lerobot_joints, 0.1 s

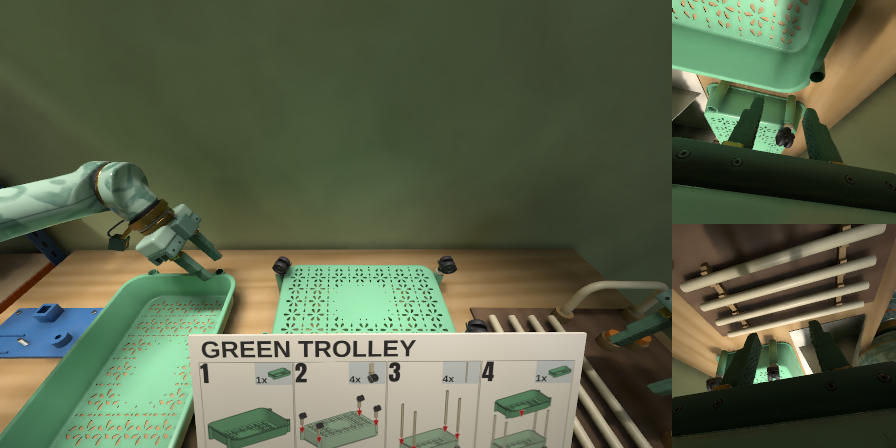R joints 117 102 -106 115 -102 101 73, 344 -433 946, 3 40 -92, -100 5 -1, 55. L joints 103 56 -100 87 -86 81 92, 541 261 934, 0 -47 -88, 100 1 -1, 45. Torso joints 273. Base. Head 0 38. Camera 179 0 1321, 79 0 -61, 0 -100 0
{"right_j1.pos": 116.7, "right_j2.pos": 101.9, "right_j3.pos": -106.4, "right_j4.pos": 114.6, "right_j5.pos": -102.0, "right_j6.pos": 101.5, "right_j7.pos": 73.4, "right_grip.pos": 50, "left_j1.pos": 102.9, "left_j2.pos": 55.8, "left_j3.pos": -100.2, "left_j4.pos": 87.5, "left_j5.pos": -85.6, "left_j6.pos": 81.3, "left_j7.pos": 91.9, "left_grip.pos": 41, "t1.pos": 273.1, "forward.pos": 0.0, "left.pos": 0.0, "turn_left.pos": 0.0, "pan.pos": 0.1, "tilt.pos": 37.8}

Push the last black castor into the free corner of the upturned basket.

{"right_j1.pos": 116.2, "right_j2.pos": 108.0, "right_j3.pos": -104.6, "right_j4.pos": 108.0, "right_j5.pos": -106.8, "right_j6.pos": 110.9, "right_j7.pos": 56.5, "right_grip.pos": 50, "left_j1.pos": 103.0, "left_j2.pos": 55.8, "left_j3.pos": -100.2, "left_j4.pos": 87.5, "left_j5.pos": -85.6, "left_j6.pos": 81.3, "left_j7.pos": 92.0, "left_grip.pos": 41, "t1.pos": 272.7, "forward.pos": -0.1, "left.pos": 0.0, "turn_left.pos": 0.0, "pan.pos": 0.0, "tilt.pos": 37.8}
